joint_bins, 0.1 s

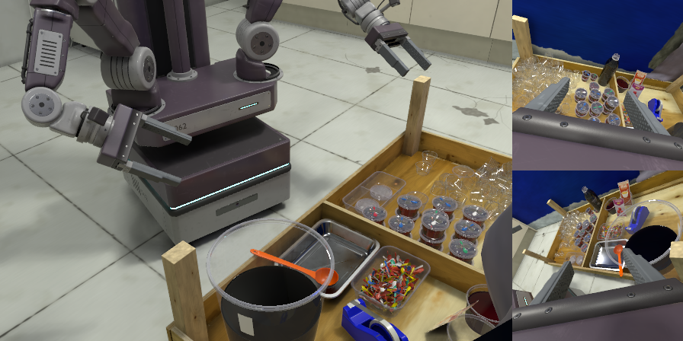R joints 44 28 114 57 76 70, 404 -227 425, 37 77 -51, 63 -61 -47, 84. L joints 72 19 127 90 54 46, 380 476 443, 87 5 -49, 11 -99 10, 92. Torso joints 35. Camera 1148 -514 903, -71 44 -55, 55 84 -3

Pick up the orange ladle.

118 122 134 123 115 134 183 124 142 114 113 124 137 206 128
